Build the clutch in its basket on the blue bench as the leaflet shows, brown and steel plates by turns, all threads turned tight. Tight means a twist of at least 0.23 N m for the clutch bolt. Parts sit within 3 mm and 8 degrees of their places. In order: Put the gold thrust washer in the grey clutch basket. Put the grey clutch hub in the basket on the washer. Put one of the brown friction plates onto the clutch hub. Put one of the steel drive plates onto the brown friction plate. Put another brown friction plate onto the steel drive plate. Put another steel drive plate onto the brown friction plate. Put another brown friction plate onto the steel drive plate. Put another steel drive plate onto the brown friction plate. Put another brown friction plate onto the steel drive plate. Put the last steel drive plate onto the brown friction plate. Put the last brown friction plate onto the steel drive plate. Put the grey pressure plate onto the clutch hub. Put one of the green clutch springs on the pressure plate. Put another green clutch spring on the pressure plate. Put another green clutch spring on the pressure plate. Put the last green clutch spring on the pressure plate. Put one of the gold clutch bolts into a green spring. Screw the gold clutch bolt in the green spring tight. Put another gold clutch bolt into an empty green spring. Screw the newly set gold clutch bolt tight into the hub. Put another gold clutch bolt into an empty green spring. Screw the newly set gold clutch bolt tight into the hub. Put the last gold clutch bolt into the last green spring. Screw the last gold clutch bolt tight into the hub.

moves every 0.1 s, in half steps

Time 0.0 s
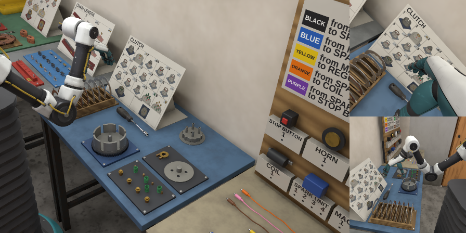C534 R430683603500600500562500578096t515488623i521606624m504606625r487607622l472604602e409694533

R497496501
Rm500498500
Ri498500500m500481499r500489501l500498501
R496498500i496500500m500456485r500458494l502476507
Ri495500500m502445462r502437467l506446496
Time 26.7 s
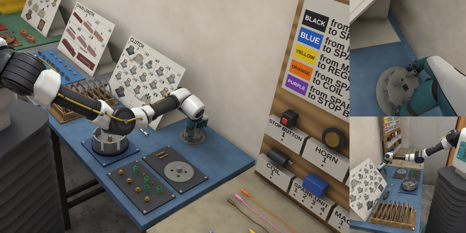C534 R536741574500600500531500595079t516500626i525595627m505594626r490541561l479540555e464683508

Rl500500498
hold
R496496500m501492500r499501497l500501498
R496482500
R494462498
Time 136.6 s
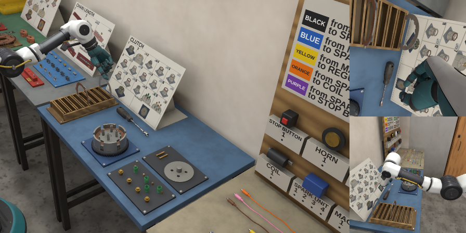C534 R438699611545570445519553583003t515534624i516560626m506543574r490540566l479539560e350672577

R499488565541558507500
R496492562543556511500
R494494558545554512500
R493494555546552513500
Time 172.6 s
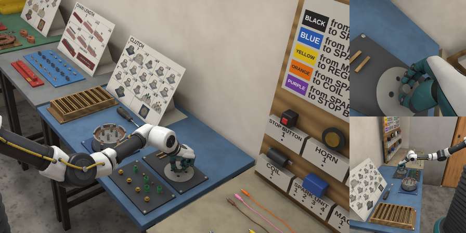C534 R521740516500600500577500564019t515529624i524563625m506563625r490540566l479539560e441686448

Rt500504500i500496500m500496500
Rt500501500i500496500m500496500
Rt500498500i500496500m500496500
Rt500506498i499498499m500498499r500500499
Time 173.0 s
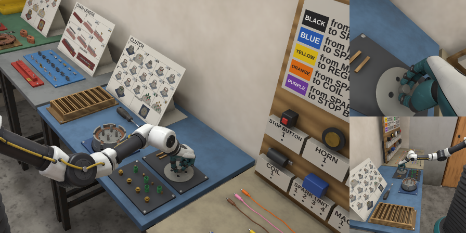C534 R521740516500600500577500564015t515529624i524559625m506559625r490540566l479539560e441686448

Rt501514496i499496498m500497498r500500497l501501498
Rt502520494i499495498m500495497l501500497
Rt502517495i499493498m500494497r500500497l501500497
Rm499492496r500500497l501500497
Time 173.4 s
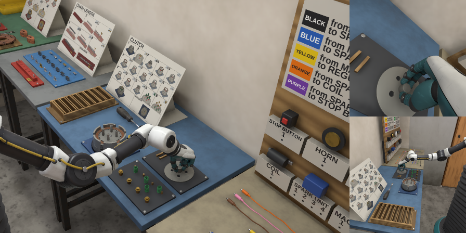C534 R521740516500600500577500564012t515533624i524560625m507560625r490540563l479539557e441686448

Ri498492497r500500497
Rm499492497r500500497l500500498
R497492498m500493497r500500497l500500498
R497478498
R497460498t501515495r500501498l500501498
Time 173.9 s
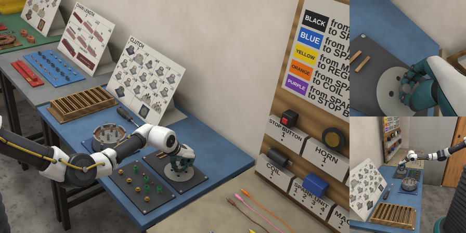C534 R521739516500600500577500564012t515533624i524560625m506559625r491540559l479539553e441686447

R494430501
R485412505
R459420516r499501499l500501499
R429444530
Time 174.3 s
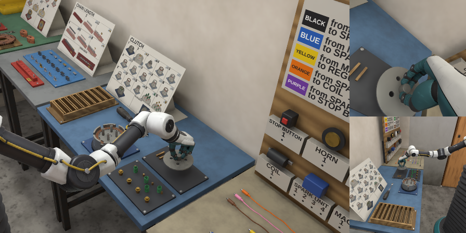C534 R518725518501600500577500564012t515533624i524560625m506559625r490541558l479540552e444684443

R412460539
R407468543r500501499l500501499
R406474544
R404478543
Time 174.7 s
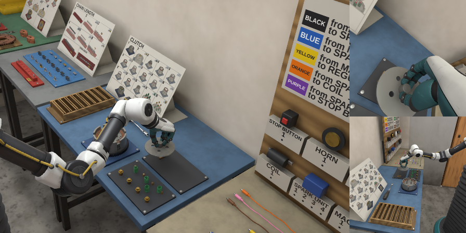C534 R499718526501600500577500564012t515533624i524560625m506559625r490542556l478542551e438690444

R406480544
R404482543
R406486544
R404488543
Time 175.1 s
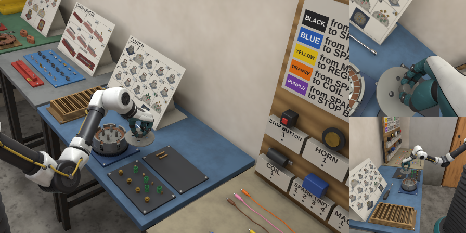C534 R479715535500600500577500564012t515533624i524560625m506559625r490542556l478542551e426697454

R404492543
R406494544
R406496544
R413496540
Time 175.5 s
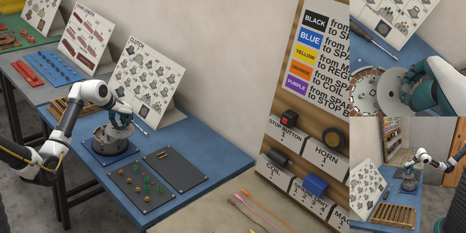C534 R460715545500600500577500564012t515533624i524560625m506559625r490542556l478542551e408702465

R436504526
R466514512
R486512503
R496502500502500501500
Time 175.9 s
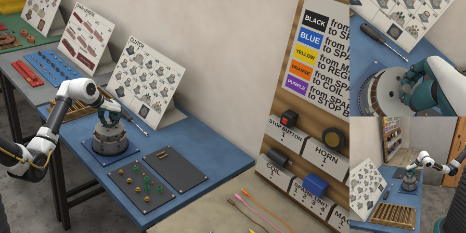C534 R451717549500600500577500564012t515533624i524560625m506559625r490542556l478542551e400703469

hold
hold
R496500500
R494504501
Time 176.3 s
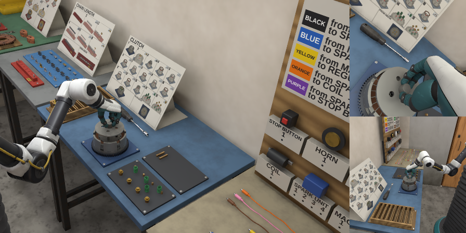C534 R451717549500600500577500564012t515533624i524560625m506559625r490542556l478542551e399703469

R496506500503500499500
R497504501
R498502499
R498502499
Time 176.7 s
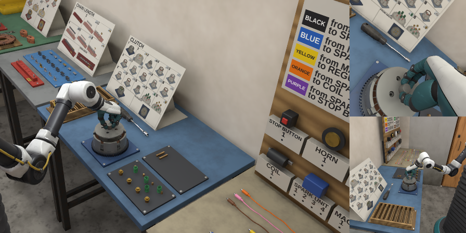C534 R451719549500600501577499564012t515533624i524560625m506559625r490542556l478542551e399704468

R498502499
R497502498
hold
hold
